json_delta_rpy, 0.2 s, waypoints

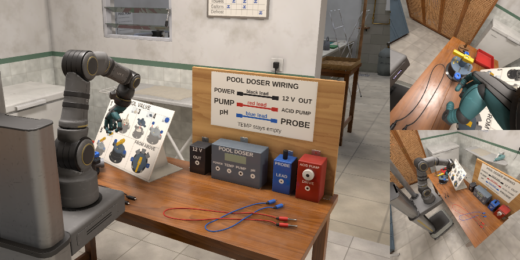R 380 70 210, -34 -26 -91, 26 90 -35, 17, tips 14 19 90, 14 60 92, 5 36 62. Base. Camera -914 -810 725, 88 37 -31, 39 -92 0

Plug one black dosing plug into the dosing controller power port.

{"arm": {"position": {"x": -0.3, "y": -0.3, "z": 0.1}, "thumb": {"thumb_x": 0.0, "thumb_y": -0.1, "thumb_z": 0.0}, "index": {"index_x": 0.8, "index_y": -0.8, "index_z": 0.0}, "middle": {"middle_x": 0.0, "middle_y": -0.3, "middle_z": -0.6}}, "base": {"forward": -12.3, "left": -56.4, "turn_left": 5.6}}
